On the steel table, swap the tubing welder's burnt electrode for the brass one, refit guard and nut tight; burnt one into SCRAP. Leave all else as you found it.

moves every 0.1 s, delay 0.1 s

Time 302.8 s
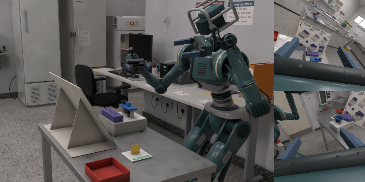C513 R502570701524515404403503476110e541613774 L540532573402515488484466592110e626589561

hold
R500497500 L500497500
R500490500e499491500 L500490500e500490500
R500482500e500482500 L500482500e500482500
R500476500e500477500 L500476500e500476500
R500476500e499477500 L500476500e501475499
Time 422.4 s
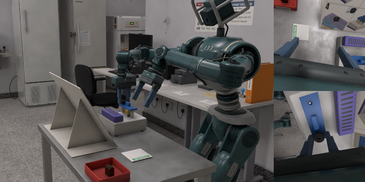C513 R482599610500600499419500442034e504548681 L500584551455588481461500592110e578546508

R500500500501446500485
R500500500500464499500
R500499500500487499500
R500500500500518500500
R500500500500543501500
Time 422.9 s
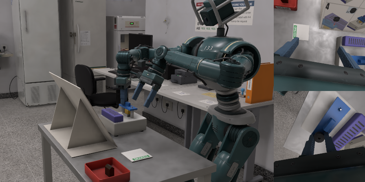C513 R482599610501600500478500402027e504548681 L500584550456588481461500592110e578546508

R500499500500555500500
R500499500500557500500
R500499500499557500500
R500499500499557501500
R500499500500556501500
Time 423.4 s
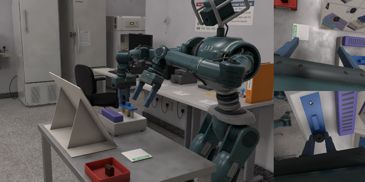C513 R482599610501600500405501468027e504548681 L500584550456588481461500592110e578546508

R499499500500553501500
R499499500500536501500
R499499500500514501510
R499499500500483500507
R500500500500458500500
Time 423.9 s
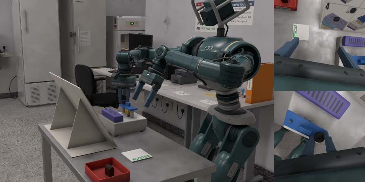C513 R482599610500600500404500527033e504549681 L500584550455588481461500592110e578546508

R501501500500446500500
R500500500500443500500
R500500500500443500500
R500500500501443500500
R500500500501443500500
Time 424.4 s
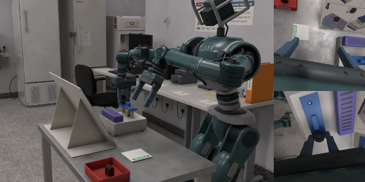C513 R482599610500600499419500442034e504548681 L500584550456588481461500592110e578546508

R500500499500447499485
R500500500500464499500
R500500500500486500500
R500500500500514500500
R500500500500535500500
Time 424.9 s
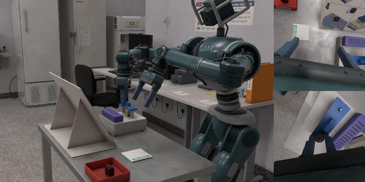C513 R482599610500600500479500402027e504547681 L500584550456588481461500592110e578546508

R500500500500545500500
R500500500500546500500
R500500500500547501500
R500500500500548501500
R500500500500548500500
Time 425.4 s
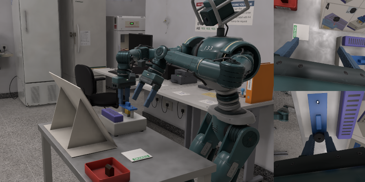C513 R482599610500600500414500449028e504548681 L500584550455588481461500592110e578546508

R500500500499545500500
R499500500499529500500
R499500500
hold
hold
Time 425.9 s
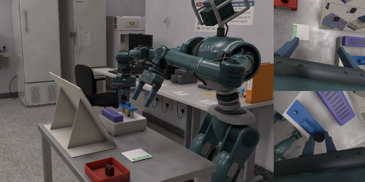C513 R482599610501600499400500497027e504548681 L500584551455588481461500592110e578546508

R499500500500511501500
R499500500500519501500
R499500500500514500500
hold
R499500499500501500500
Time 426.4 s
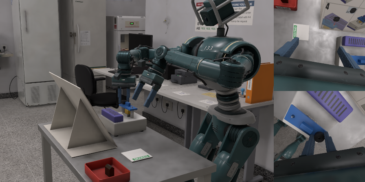C513 R482599610500600499401500515027e504548681 L500584551455588481461500592110e578546508

hold
R499500500500500500510
R499500500500500501507
hold
R501500500500500500500
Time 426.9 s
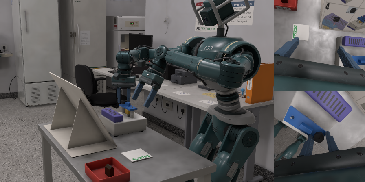C513 R482599610500600499401500516034e504548681 L500584550456588481461500592110e578546508

R500498500
R500491500
R499484500
R494482504
R487485509498500500540
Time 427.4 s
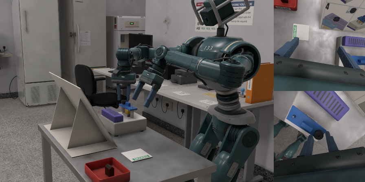C513 R482595610500600499401500516034e504547681 L500584550455588481461500592110e578546508

R478489515493500501540
R471492518487500502540
R464495522485500503540
R459497525484500503540
R457497526484500502540
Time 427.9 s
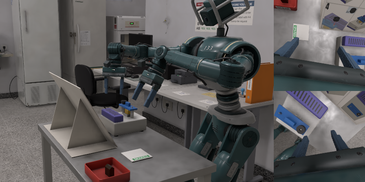C513 R465589621496597478401500516072e504547696 L500584551455588481461500592110e578546508

R458497526485500502538
R463497524486500502500
R468497520488500502500
R476498515491500502500
R484498510494500502500
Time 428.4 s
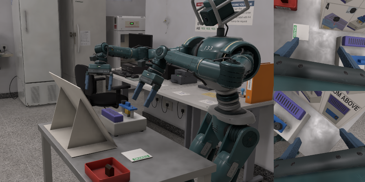C513 R447588632493590457401500516110e505551704 L500584551455588481461500592110e578546508

R492499505
hold
R500500499
hold
hold
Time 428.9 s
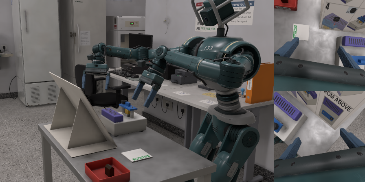C513 R444588634492588454401499516110e506552705 L500584550456588481461500592110e578546508

hold
hold
hold
hold
hold
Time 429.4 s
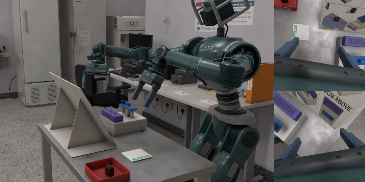C513 R444588634492588454401499516110e506552705 L500584551456588481461500592110e578546508

hold
hold
hold
hold
hold
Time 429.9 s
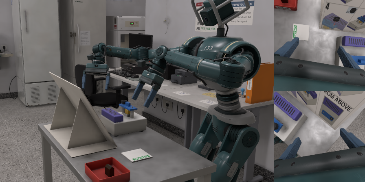C513 R444588634492588454401499516110e506552705 L500584551455588481461500592110e578546508

done
